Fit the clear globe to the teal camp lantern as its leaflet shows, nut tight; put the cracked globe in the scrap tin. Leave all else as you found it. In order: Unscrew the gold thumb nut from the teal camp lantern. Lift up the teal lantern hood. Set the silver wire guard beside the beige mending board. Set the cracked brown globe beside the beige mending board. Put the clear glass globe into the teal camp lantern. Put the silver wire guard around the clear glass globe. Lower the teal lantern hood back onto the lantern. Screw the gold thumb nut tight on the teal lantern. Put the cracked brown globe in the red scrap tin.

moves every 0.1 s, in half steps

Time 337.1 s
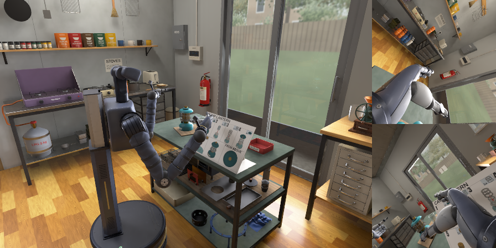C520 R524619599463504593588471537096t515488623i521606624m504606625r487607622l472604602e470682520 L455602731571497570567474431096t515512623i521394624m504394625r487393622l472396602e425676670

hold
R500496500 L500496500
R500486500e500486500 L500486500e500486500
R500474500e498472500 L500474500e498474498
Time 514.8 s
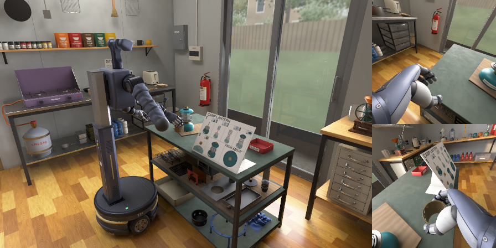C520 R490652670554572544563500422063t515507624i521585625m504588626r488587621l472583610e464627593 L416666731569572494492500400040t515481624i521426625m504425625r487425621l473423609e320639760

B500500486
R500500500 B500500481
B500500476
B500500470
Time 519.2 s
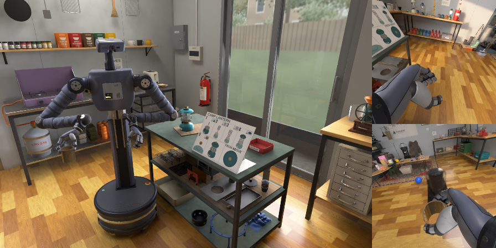C520 R324652557518572433404500474064t515507624i521585625m504588625r487586621l472583610e264627612 L410666599467572439412500548040t515481624i521426625m504425625r487425621l473423609e475639675

B500500492
L502500500
hold
hold
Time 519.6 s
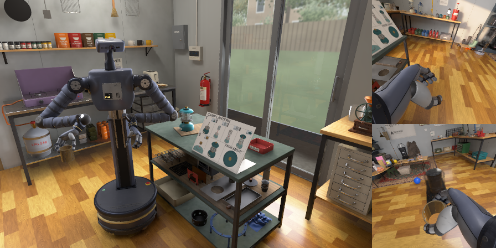C520 R323652557517572433403500475064t515507624i521585625m504588625r487586621l472583610e263627614 L409666598466572440413500549040t515481624i521426625m504425625r487425621l473423609e475639674

hold
B502500500
B508500501
B516500502
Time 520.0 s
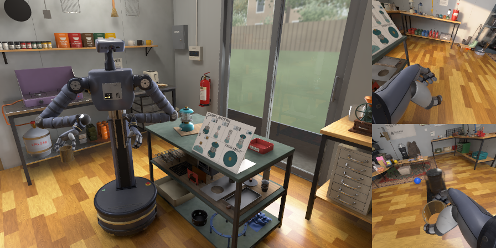C520 R323652555517572433403500475064t515507624i521585625m504588625r487586621l472583610e264627612 L409665597466572439413500549040t515481624i521426625m504425625r487425621l473423609e475639673

B524500503
B532500504
B540500506
B547500507
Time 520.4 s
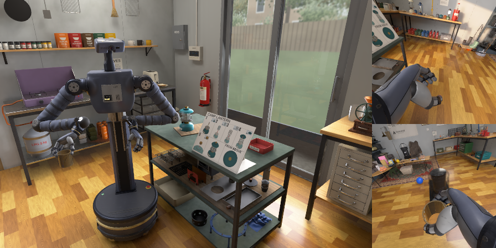C520 R328652540518572433404500474064t515507624i521585625m504588625r487586621l472583610e267627598 L414666582467572439412500548040t515481624i521426625m504425625r487425621l473423609e478639661

B553500507
B558501508
B562501509
B565501507
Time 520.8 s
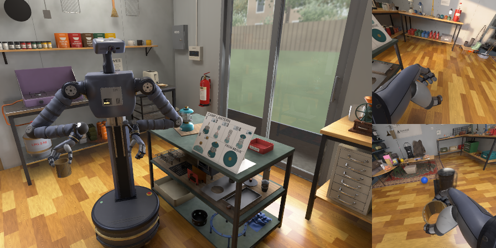C520 R338652513520572433404500471064t515507624i521585625m504588625r487586621l472583610e275627571 L422666558468572438411500545040t515481624i521426625m504425625r487425621l473423609e484639639

B568500507
B570501508
B570501510
B568501509
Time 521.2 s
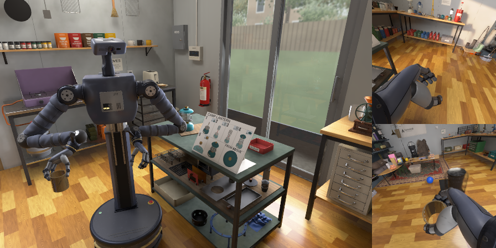C520 R349652482522572434405500469064t515507624i521585625m504588625r487586621l472583610e284627539 L432666529470572438410500543040t515481624i521426625m504425625r487425621l473423609e492639612

B566500507
B564500507
B560501508
B555501509
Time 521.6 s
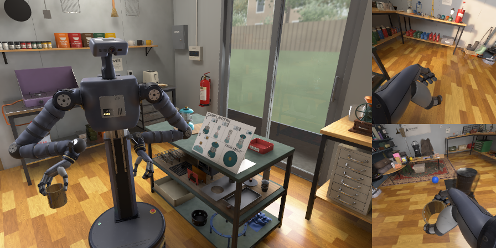C520 R360652455524572435406500466064t515507624i521585625m504588625r487586621l472583610e294627509 L442666504472572437409500541040t515481624i521426625m504425625r487425621l473423609e500639588

B550500505
B543500504
B536500505
B528500504
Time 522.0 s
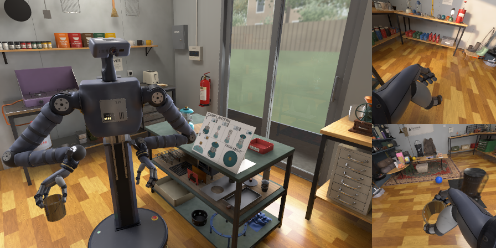C520 R367652437524572435406500465064t515507624i521585625m504588625r487586621l472583610e301627489 L448666487473572437408500539040t515481624i521426625m504425625r487425621l473423609e506639571

B520500503
B512500502
B505500501
B503500502
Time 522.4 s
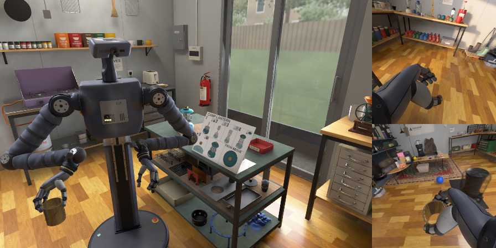C520 R369652433525572435407500464064t515507624i521585625m504588625r487586621l472583610e304627483 L450666483473572436408500539040t515481624i521426625m504425625r487425621l473423609e507639566

B507500506
B512500510
B517500513
B522500515
